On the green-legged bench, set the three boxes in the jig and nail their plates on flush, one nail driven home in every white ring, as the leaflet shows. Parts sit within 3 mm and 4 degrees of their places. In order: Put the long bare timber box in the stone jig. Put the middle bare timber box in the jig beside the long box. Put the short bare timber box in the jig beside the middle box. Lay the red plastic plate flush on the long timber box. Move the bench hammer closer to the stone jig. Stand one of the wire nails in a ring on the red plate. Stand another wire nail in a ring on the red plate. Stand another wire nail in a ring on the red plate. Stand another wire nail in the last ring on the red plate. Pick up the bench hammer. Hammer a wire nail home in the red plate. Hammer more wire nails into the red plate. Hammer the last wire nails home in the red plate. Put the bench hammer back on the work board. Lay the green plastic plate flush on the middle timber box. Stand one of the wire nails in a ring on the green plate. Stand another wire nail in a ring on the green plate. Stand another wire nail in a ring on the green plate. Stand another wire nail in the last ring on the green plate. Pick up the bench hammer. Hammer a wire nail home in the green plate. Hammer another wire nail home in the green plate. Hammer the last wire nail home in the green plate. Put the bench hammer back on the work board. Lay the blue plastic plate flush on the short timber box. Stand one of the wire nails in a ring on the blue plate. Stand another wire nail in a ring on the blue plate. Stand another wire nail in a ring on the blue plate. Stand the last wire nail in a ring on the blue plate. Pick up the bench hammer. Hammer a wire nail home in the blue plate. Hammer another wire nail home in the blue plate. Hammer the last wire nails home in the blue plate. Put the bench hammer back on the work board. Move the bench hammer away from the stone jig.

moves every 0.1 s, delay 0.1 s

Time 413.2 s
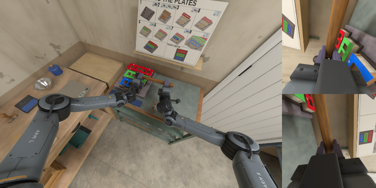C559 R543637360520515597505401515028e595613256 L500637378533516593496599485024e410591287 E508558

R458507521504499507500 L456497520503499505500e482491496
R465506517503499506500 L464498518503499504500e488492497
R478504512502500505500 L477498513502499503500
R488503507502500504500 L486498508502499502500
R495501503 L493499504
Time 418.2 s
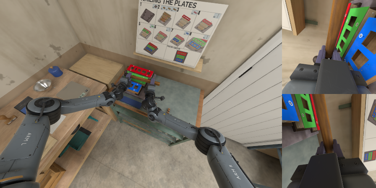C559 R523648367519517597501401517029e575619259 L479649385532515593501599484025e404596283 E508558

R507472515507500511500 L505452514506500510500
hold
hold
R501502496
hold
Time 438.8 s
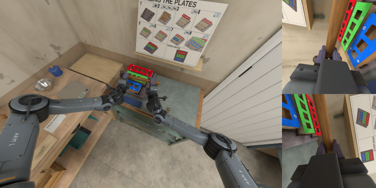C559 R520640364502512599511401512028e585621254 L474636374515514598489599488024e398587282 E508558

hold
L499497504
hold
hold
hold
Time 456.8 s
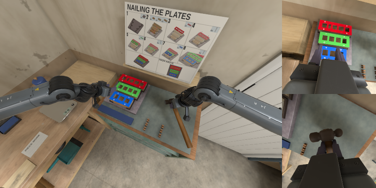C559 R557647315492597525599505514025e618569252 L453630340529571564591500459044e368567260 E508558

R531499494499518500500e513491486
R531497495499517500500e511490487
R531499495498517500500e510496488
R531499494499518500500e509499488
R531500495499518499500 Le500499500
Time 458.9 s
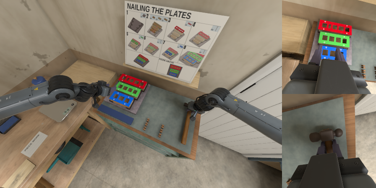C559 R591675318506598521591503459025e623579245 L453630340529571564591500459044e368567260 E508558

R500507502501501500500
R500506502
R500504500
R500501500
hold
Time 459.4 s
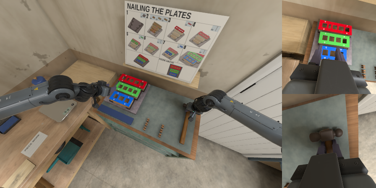C559 R591678318506598521591504459025e623581246 L453630340529571564591500459044e368567260 E508558

hold
R501500501500500500520
hold
R500499500
hold
hold
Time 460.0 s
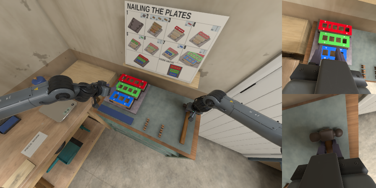C559 R591678318506598521591504459031e623581246 L453630340529571564591500459044e368567260 E508558

hold
R500499499
R500493500
R500483500
R500470499
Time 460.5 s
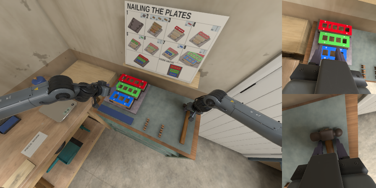C559 R591676318506597521591504459045e623579245 L453630340529571564591500459044e368567260 E508558

R498459496
R491457486
R485462477
R483469475
R485475477e504483494 Le500501500
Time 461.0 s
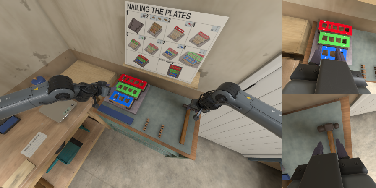C559 R588657313506597522591504459045e627573241 L453630340529571564591500459044e368567259 E508558

R490483484499499500500e502481496
R495490491e501489498 Le500499499
R497496495e500496500
hold
hold
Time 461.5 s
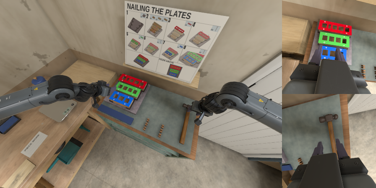C559 R583648305506598521591504459045e628566239 L453630340529571564591500459044e368567260 E508558

hold
hold
hold
hold
hold
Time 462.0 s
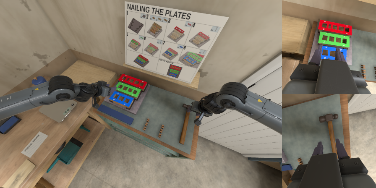C559 R583649305506598521591504459045e628566239 L453631340529571564591500459044e368567260 E508558

hold
hold
hold
hold
hold
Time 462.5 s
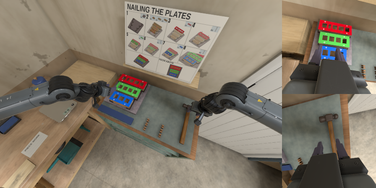C559 R583649305506598521591504459045e628566239 L453631340529571564591500459044e368567260 E508558

done
